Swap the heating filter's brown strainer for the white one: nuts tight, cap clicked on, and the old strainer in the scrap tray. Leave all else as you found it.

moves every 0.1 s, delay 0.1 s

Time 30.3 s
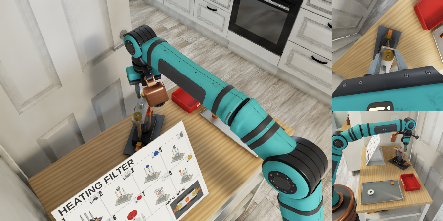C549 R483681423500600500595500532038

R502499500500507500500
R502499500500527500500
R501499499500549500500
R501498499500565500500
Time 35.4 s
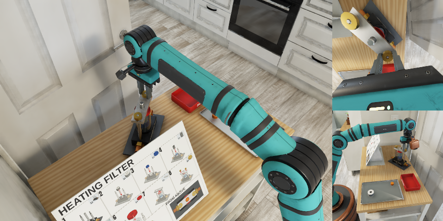C549 R483681423500600500417500556027

R501498500500428500500
R501498500500428500500
R501498500500428500500
R501498500500428500500
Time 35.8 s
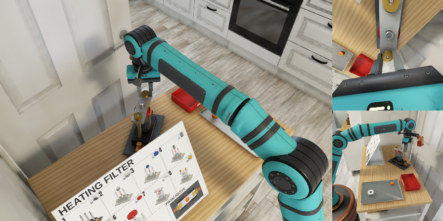C549 R483681423500600500402500479027

R501498500500429500500
R501498500500429500500
R501498500500428500500
R500498500499428500500
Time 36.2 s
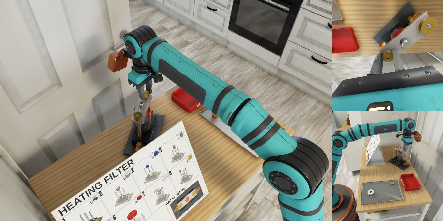C549 R483681423500600501447500415027

R500498500499428500500
R500498500499428500500
R500498500500428500500
R500498500500428500500
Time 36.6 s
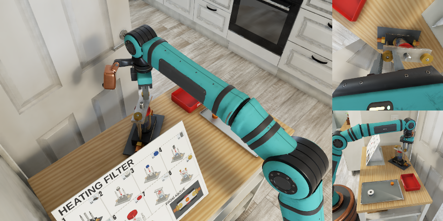C549 R483681423500600500525500403027

R500498499499428500500
R500498499499428500500
R501498499499428500500
R501498499500428500500
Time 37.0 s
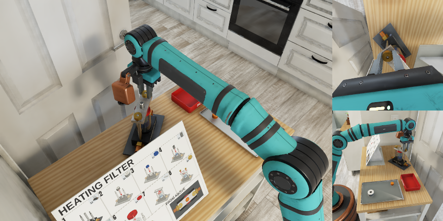C549 R483681423500600500587500451027

R501498499500428500500
R501498499500440500500
R501498499500462500500
R501498499500483500511
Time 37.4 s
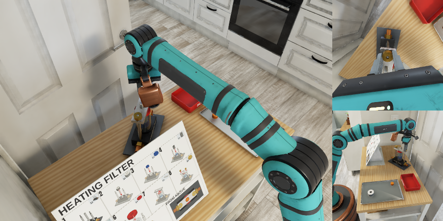C549 R483681423500600500597500524027

hold
hold
hold
R501499500500512500500
R501499499500534500500
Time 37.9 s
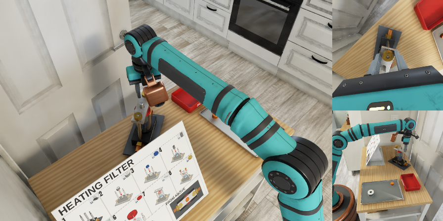C549 R483681423500600500595500532038

R501499499500555500500
R502498499500567500500
R502498500500571500500
R502498500500572500500
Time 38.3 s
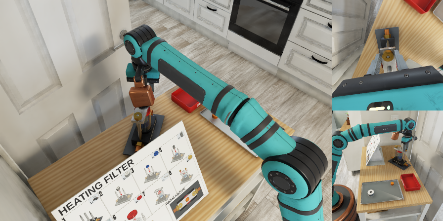C549 R483681423500600500599500485038

R501499500500573500500
R501499500500573500500
R501498499500573501500
R502498499501573501500
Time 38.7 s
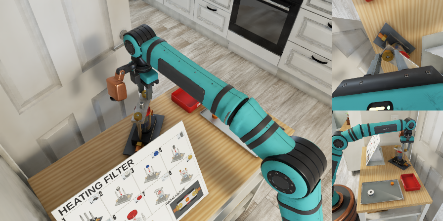C549 R483681423501600500557499418038

R502498499501573500500
R502498499501573500500
R501499500500573500500
R501499500501573500500
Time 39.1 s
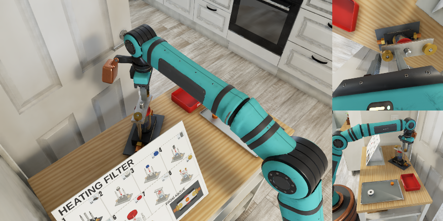C549 R483681423500600500479500402038

R501498500501572500500
R501498499501572500500
R501498499500572500500
R502498499500573500500
